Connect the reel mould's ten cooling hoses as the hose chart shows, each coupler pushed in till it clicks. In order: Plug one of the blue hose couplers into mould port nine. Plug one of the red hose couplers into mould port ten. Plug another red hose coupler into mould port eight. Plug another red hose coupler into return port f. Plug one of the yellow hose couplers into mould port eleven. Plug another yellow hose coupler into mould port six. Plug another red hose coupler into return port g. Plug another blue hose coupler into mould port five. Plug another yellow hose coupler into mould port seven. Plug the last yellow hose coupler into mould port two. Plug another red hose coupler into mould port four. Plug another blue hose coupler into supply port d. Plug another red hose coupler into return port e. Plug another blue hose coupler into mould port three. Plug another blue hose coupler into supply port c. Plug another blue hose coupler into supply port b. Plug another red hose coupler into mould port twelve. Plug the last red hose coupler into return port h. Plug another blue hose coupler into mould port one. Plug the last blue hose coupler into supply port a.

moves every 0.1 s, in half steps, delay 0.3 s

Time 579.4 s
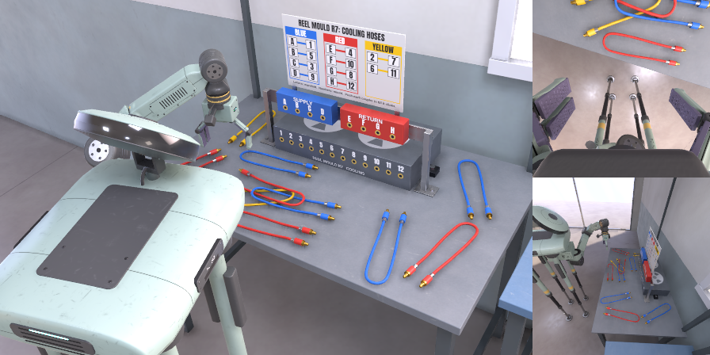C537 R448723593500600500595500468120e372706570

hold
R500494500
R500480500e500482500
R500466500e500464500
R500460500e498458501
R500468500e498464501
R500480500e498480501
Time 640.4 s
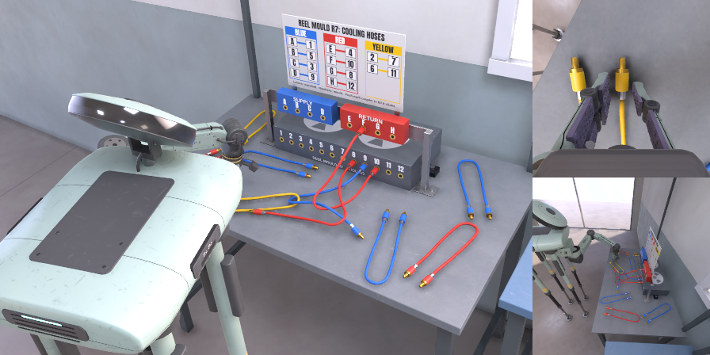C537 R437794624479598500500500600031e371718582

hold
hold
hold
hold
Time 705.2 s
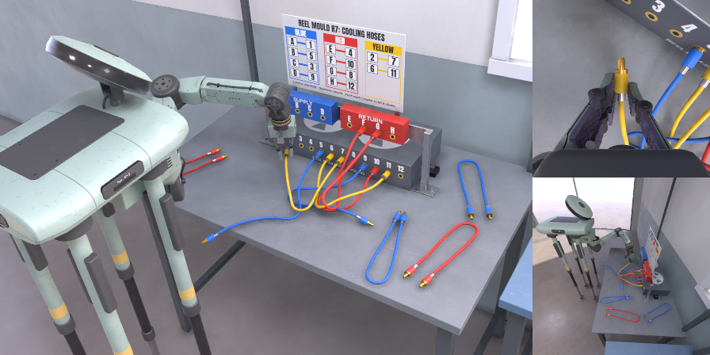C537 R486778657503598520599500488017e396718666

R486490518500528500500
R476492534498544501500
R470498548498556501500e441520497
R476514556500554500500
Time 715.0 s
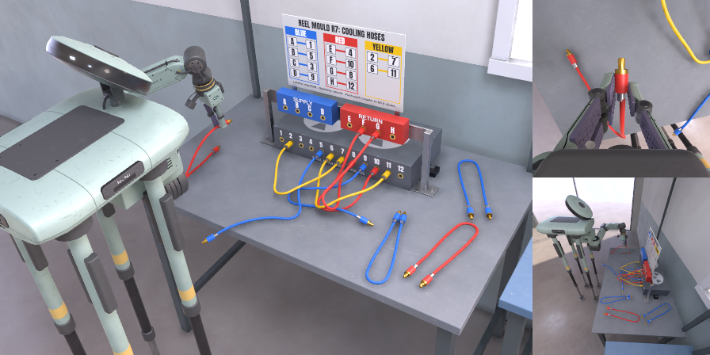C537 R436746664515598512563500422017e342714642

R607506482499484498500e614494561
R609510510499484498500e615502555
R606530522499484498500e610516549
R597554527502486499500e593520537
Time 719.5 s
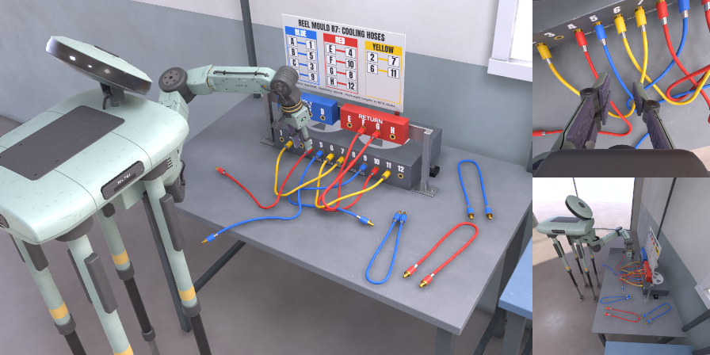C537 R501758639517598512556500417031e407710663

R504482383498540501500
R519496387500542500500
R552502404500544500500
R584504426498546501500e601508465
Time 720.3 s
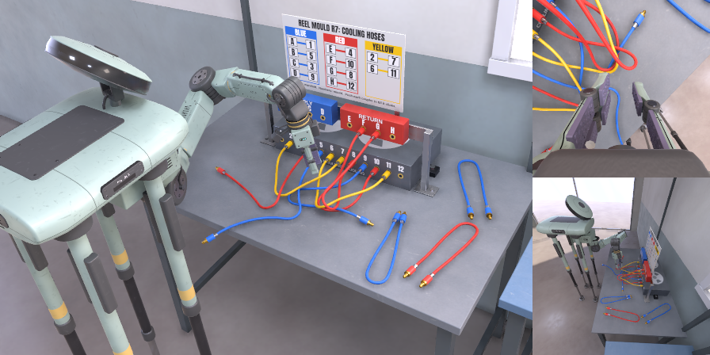C537 R509748594520598500499500400031e435710655

R582540490499532498500e553534472
R545566496500526496500e526540494
R518580500500520496500
R505582502501518497500
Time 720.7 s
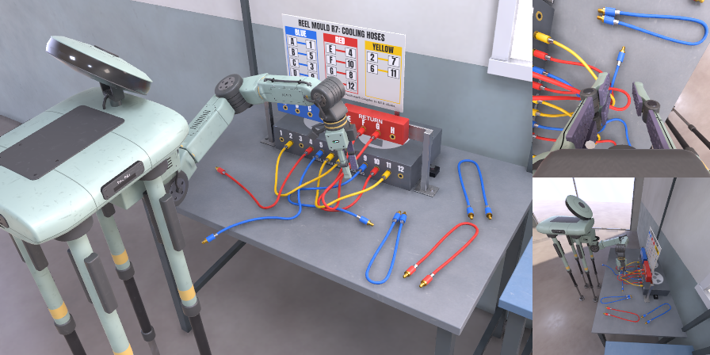C537 R534750588518598494470500405031e454714645

R501580502499516498500
R501578502500516500500e497544512
R500566500500514500500e499532507
R498554501500510500500e495528509
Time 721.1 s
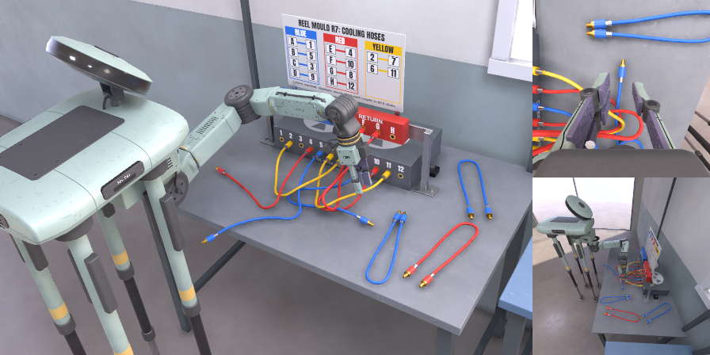C537 R540765587518598491454500411031e457723645

R498530501500506500500
hold
R500500500
hold
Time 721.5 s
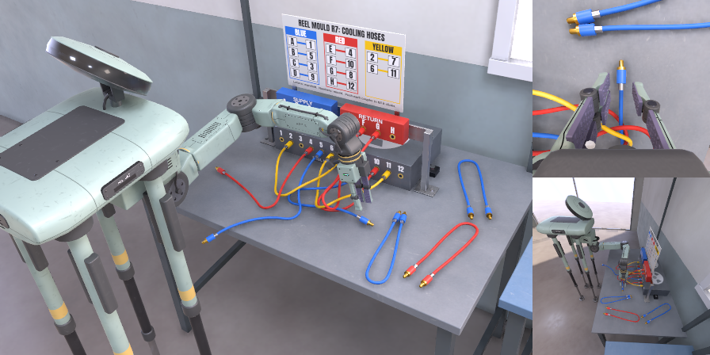C537 R539780587517598489445500416031e457732647

R501502502
R502512499506498508500
R502526499511498519500
R504538498513498523500
R504544498514496520500
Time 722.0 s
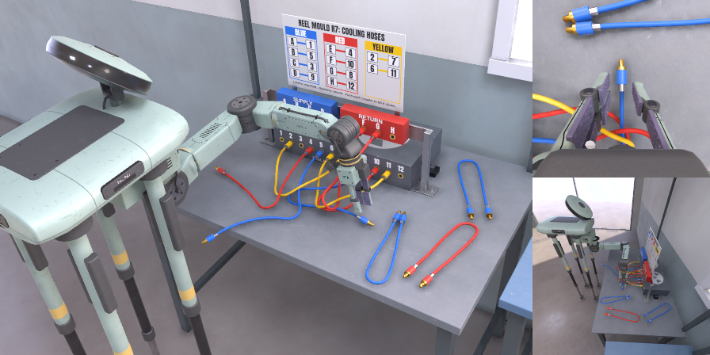C537 R540782587517598489444500417031e457732648

R502542499510498511500
R500532500e506506495
R499518503500500500500
R500506500
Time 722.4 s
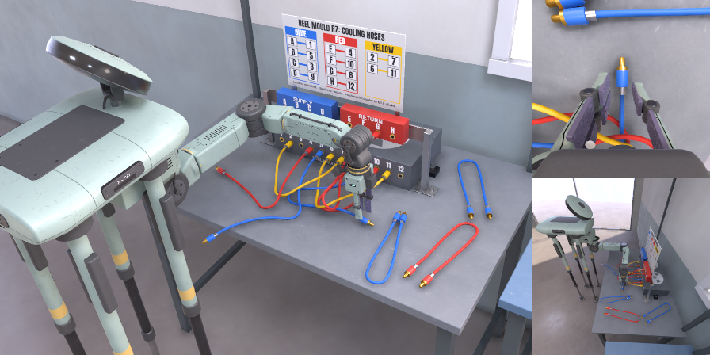C537 R540789587503600498446500416031e465733640

hold
R500500500500500500470
hold
hold
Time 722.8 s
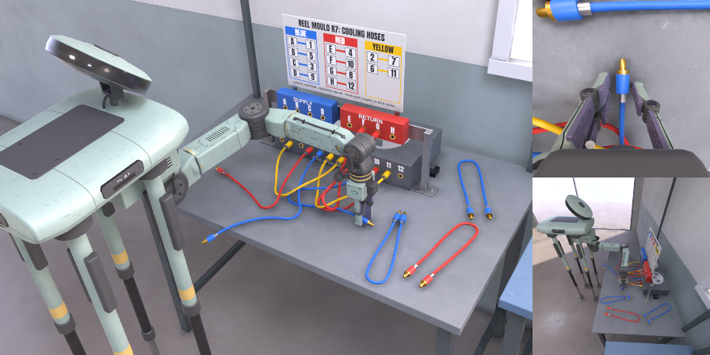C537 R540794587501600499446500416031e466734640

hold
hold
hold
hold
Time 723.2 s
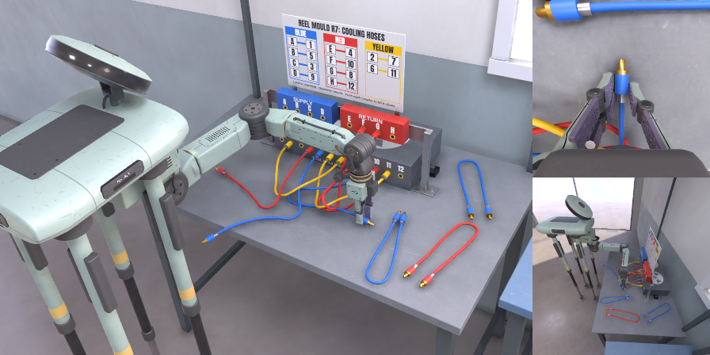C537 R540794587501600499446500416018e466734640

hold
R500496500
R500482500
R500464500
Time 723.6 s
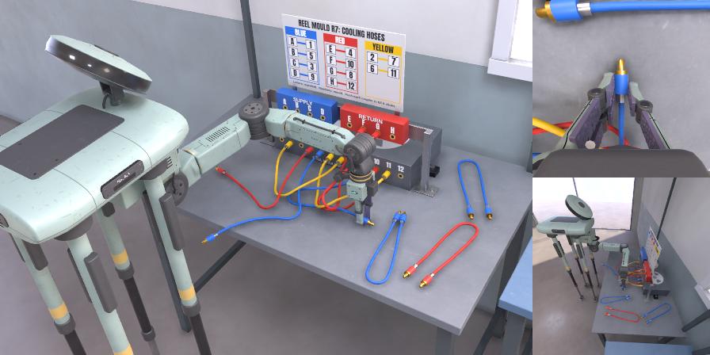C537 R540794587501600499446500416017e466734640

R500444500
R500432500e502462490
R502436499
R500452500
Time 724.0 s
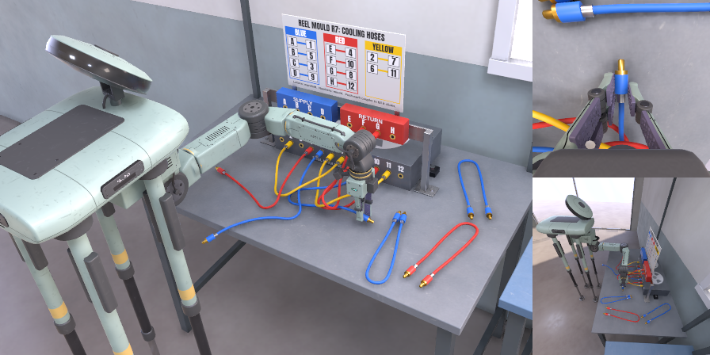C537 R540790587501600499446500416017e466732640

R500476500
R500492500
hold
hold
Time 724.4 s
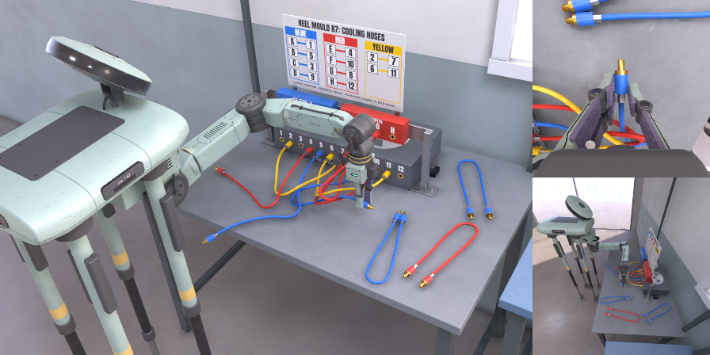C537 R540777587502600499446500416017e465726638

R500484487499490498500
R502466468497478493500
R505450442493462486500
R509446422493450481500e506462480
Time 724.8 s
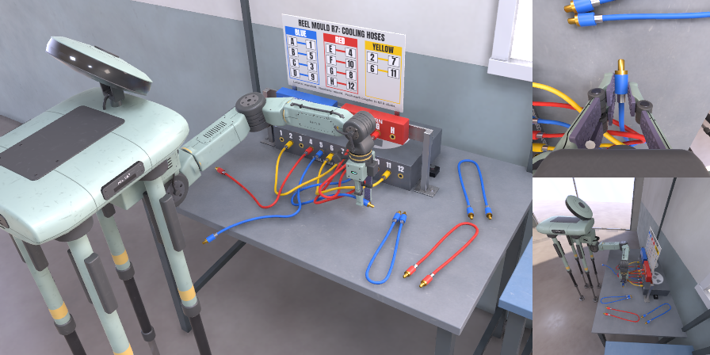C537 R540776587502600499446500416017e465726638

R510450411493442477500e510454471
R507458417495438476500e511456468
R498444454497436479500e503456474
R487424495498434486500e496466487
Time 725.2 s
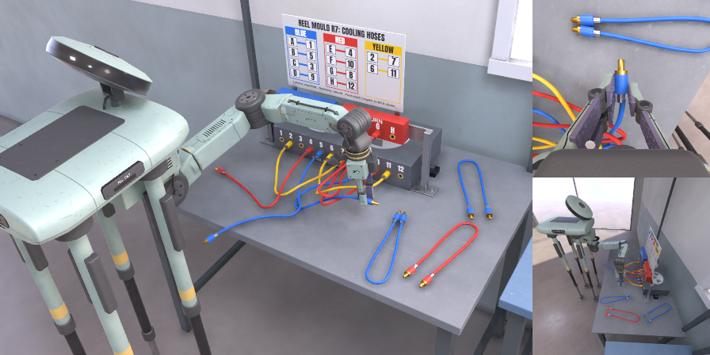C537 R541767576512599497470501405017e466720635

R477412535499432494500e484466499
R472420562500432500500e472456507
R465444584498432501500e459460522
R460468601498432501500e450472535
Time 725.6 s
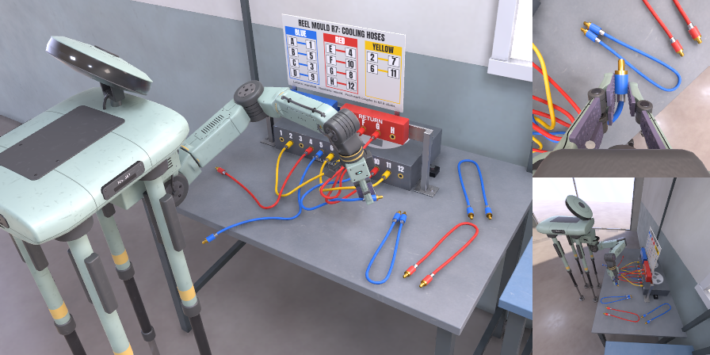C537 R541754565527596505516500401017e467711631

R457488609499440503500e446484544
R456496612500450504500e441492548
R455500608499466503500e438500550
R454500611501480502500e429506554
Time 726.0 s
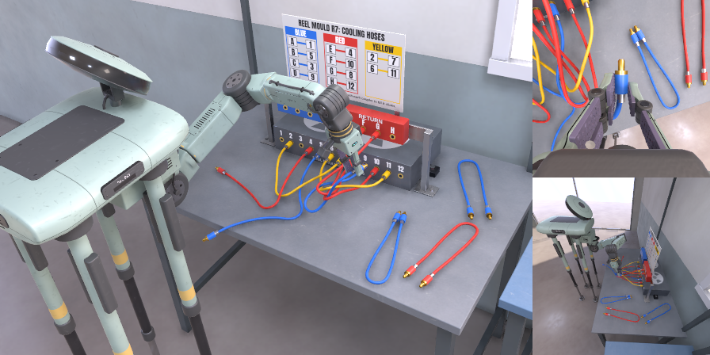C537 R534742582523596516561499421017e458704635

R455500608501492502500e428510553
R454500607e424514550
R454500607e424518545
R454500607e428520539
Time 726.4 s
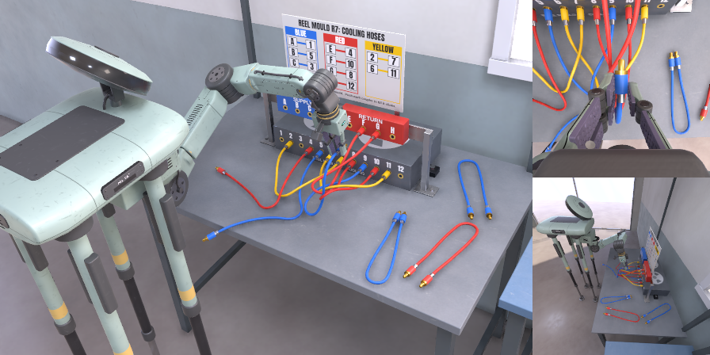C537 R525741606518596522580499440017e445703646

R454500607e425516534
R457504600e425504523
R468516591e440508518
R482530578e461520516
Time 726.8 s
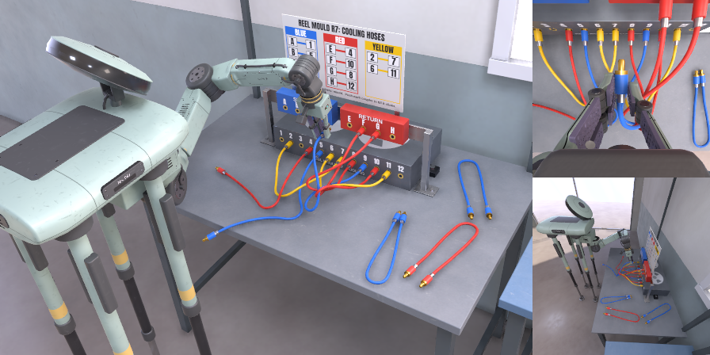C537 R515741629517596522580499441017e428707657

R500538555
R510536531
R511522513
hold
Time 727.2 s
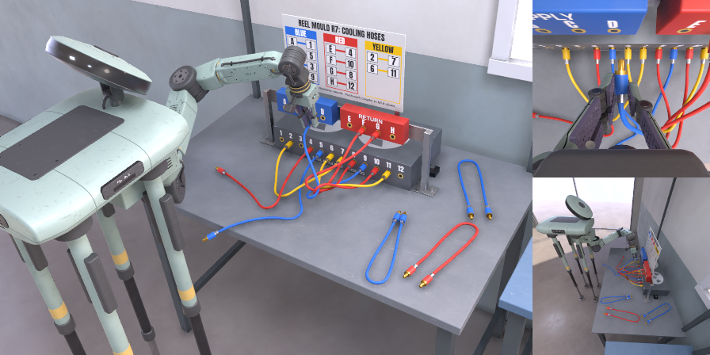C537 R508745649517596522580499441017e415710662

hold
hold
hold
R505498511
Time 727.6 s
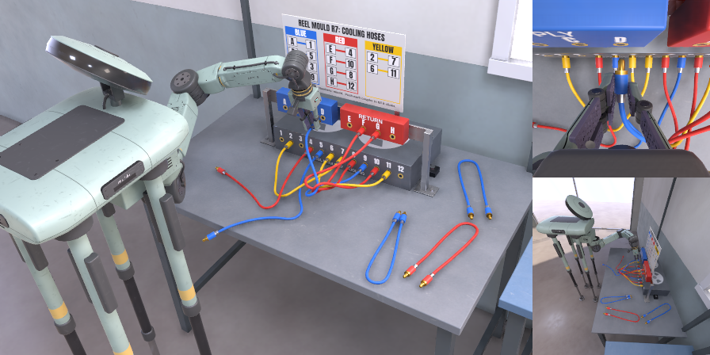C537 R510750653516596522581500441017e415713663

R510498522503498501500
R513500523
R513500518
R513500518502500499500
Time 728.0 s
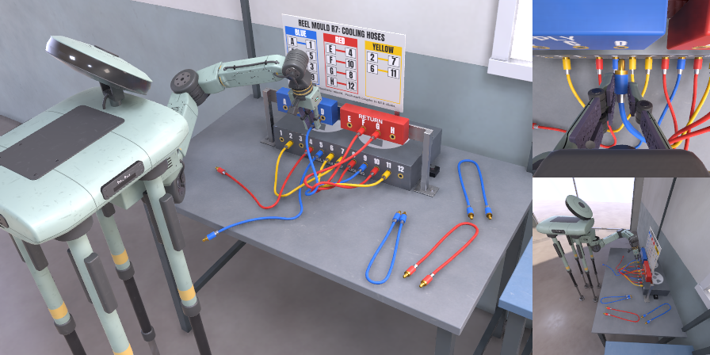C537 R511750655516596522581500441017e415713663

R515500522503500496500
R515498526505500496500
R515498526e501494497
R514498524505500497500
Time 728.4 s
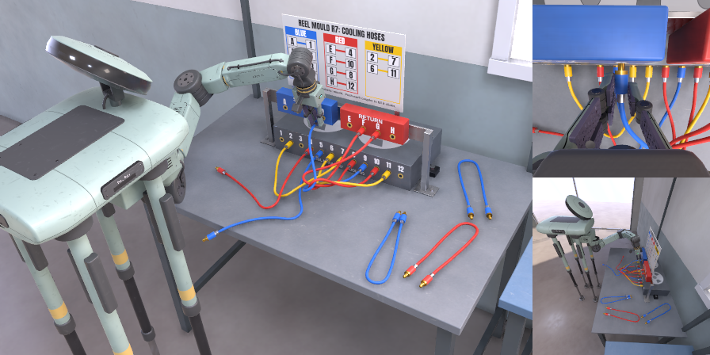C537 R513750658516596523581501442017e418714662

hold
R511498519506500495500
hold
hold
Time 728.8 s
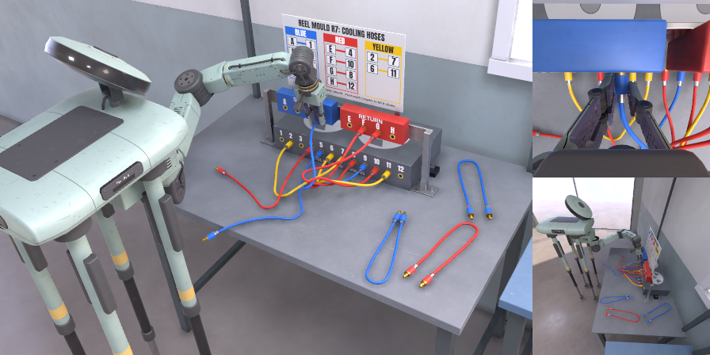C537 R514750660516596523581501441017e419713662

R505498511503500496500
R501500502501500497513
R498500501
R498500501500500500500
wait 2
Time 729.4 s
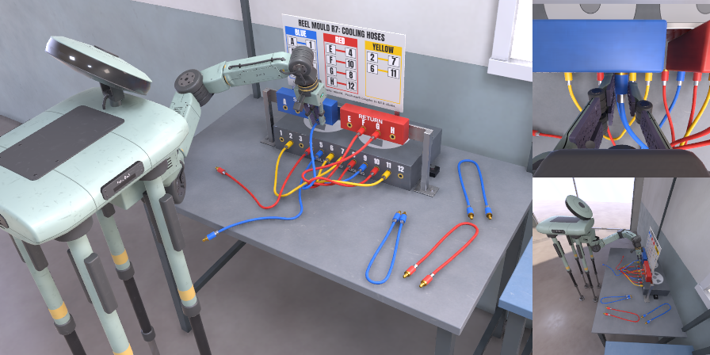C537 R514750660516596523581500441017e418714662

hold
R500496500
R499476498
R491458495500496500500
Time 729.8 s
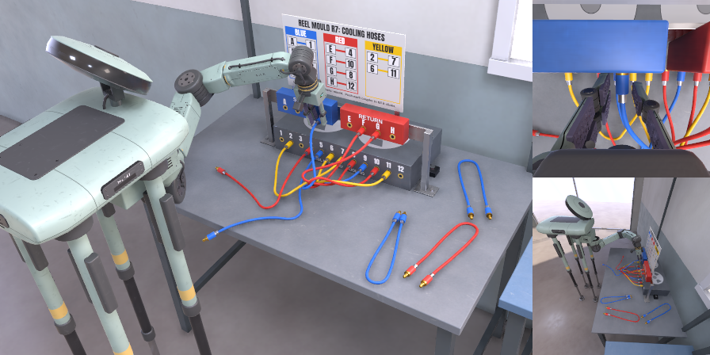C537 R514750660516596523581500441030e418714662

R457458481500482500500
R421466465498468501500e447468497
R400484453498460501500e430470498
R393504449496458502500e428480499
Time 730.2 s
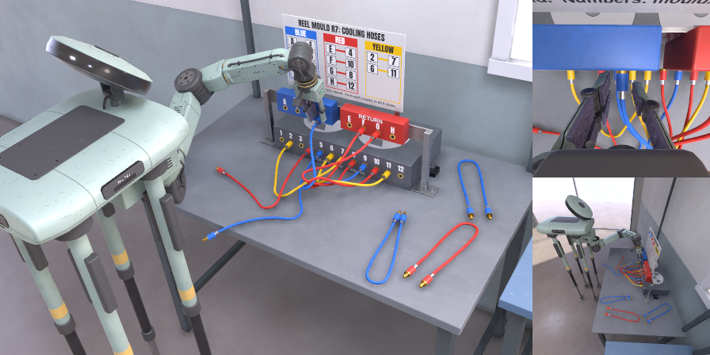C537 R514745659516596523582500442030e418712662

R388520447496456502500e424490499
R389530449496454502500e425494496
R392538450496454502500e429496494
R394544451495454503500e429498492
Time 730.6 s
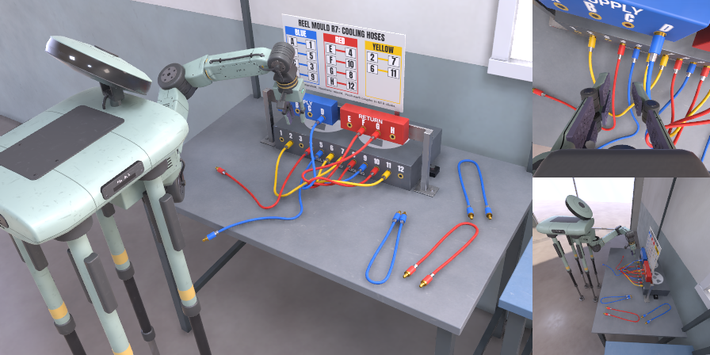C537 R494741650510596526594500466030e405706661

R397550452495456503500e430502489
R397554452496454502500e428504488
R400554464496456502500e426508485
R407556482494458501500e421516483
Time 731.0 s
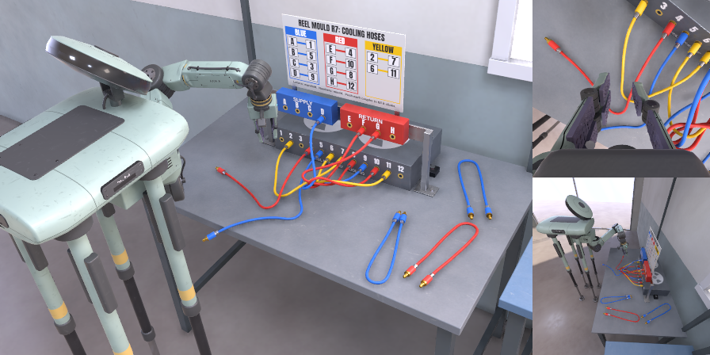C537 R471749640501597526600499498030e389705660

R427552515496464500500e426526485
R450544544496470502500
R461540557496474502500
R462536560498478501500
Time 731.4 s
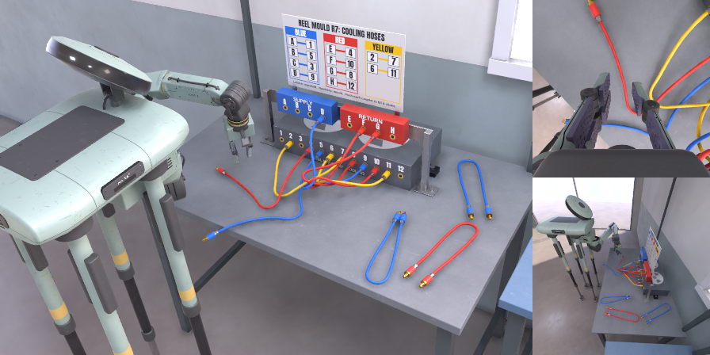C537 R450761633493597523595499530030e372707657

R461538563500478500500
R463538562500478500500
R464536559500478500500
R464536559500478500500
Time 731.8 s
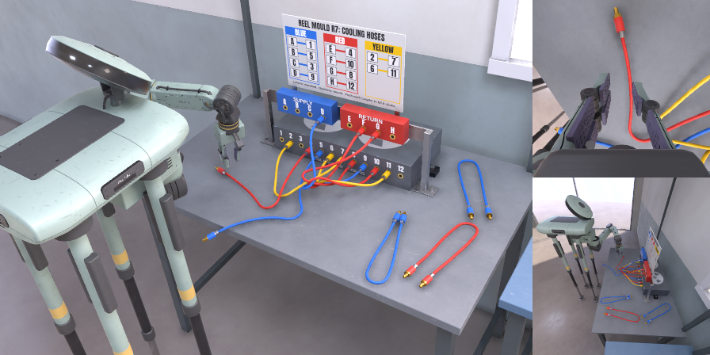C537 R440770644489598519587501549030e359714655

R470532552502480499500
R478524542502486499500e479510488
R487514524502492499500
hold
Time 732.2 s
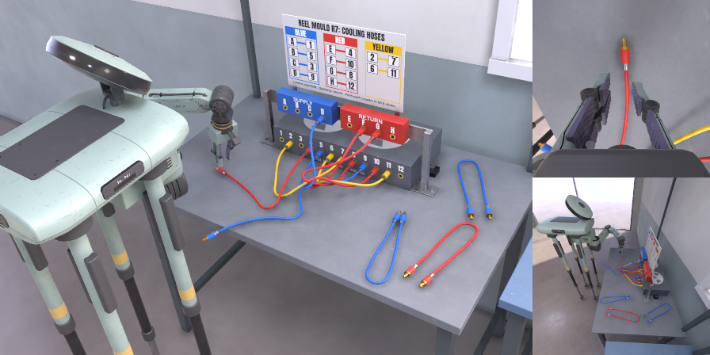C537 R432778658486598516578501563030e350721651

R500500500500500500500
hold
R500502500
R501518502
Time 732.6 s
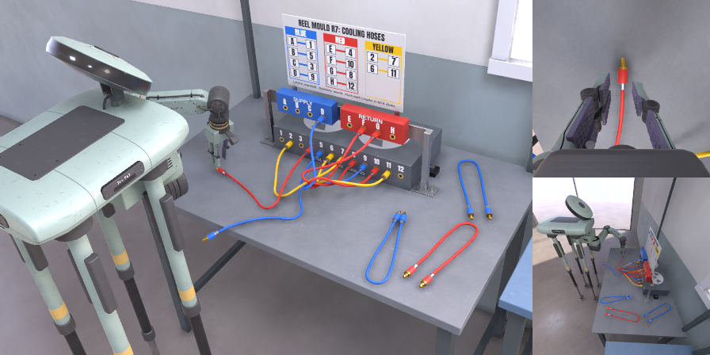C537 R429781663486598515573500568030e347723650

R501536502499500498500
R503546501
R501548502
R501542502
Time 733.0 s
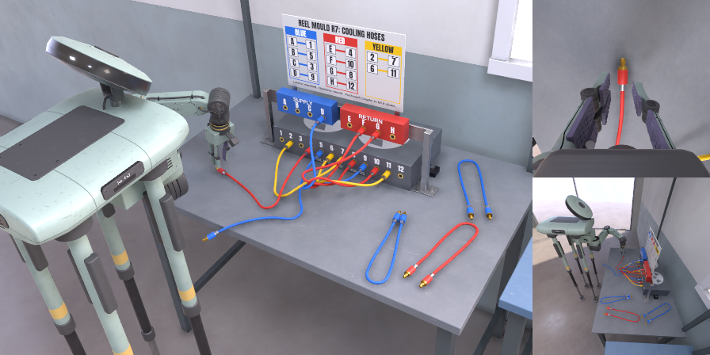C537 R429784664486598515573500568030e348723650

R500532500
R500518500
hold
hold
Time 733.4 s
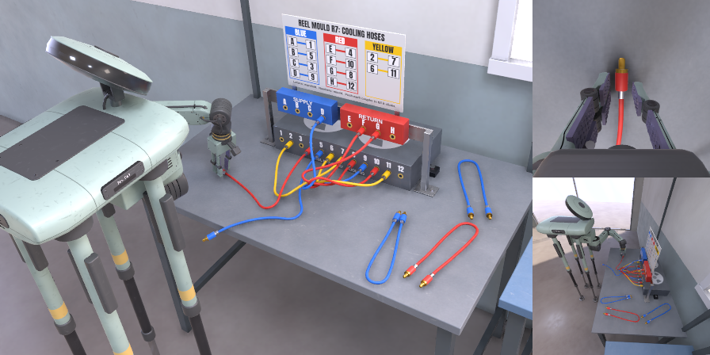C537 R429794664486598514573500568030e347729651

R500500500500500500470
hold
hold
hold
hold
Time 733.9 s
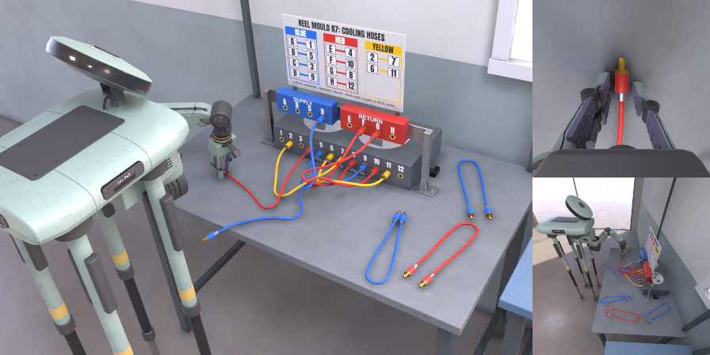C537 R429795664486598514573500568030e347730652

hold
hold
hold
R500498500
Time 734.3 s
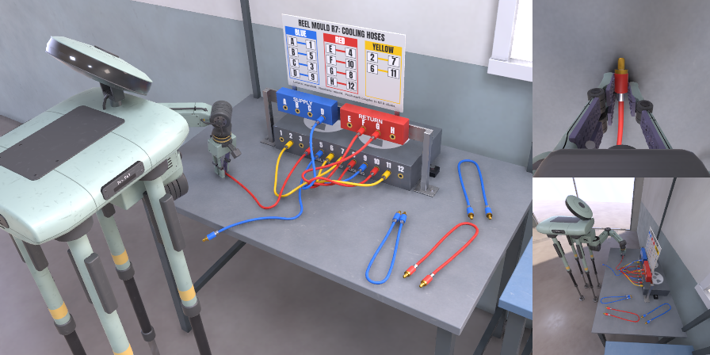C537 R429795664486598515573500568017e347730651

R500482500e498482496
R500464500
R500444500
R500432500
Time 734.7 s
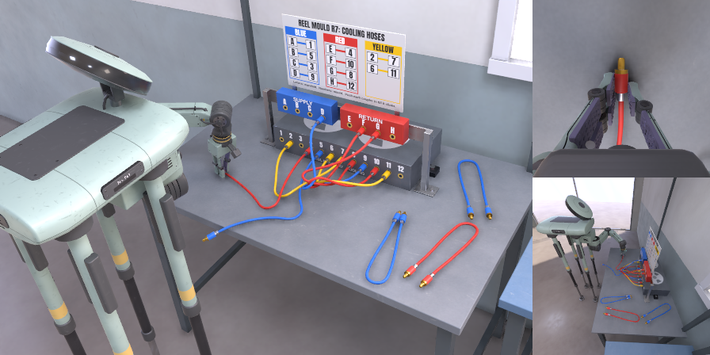C537 R429795664486598515573500568017e347730651

R500438500
R500454500
R500476500
R500492500
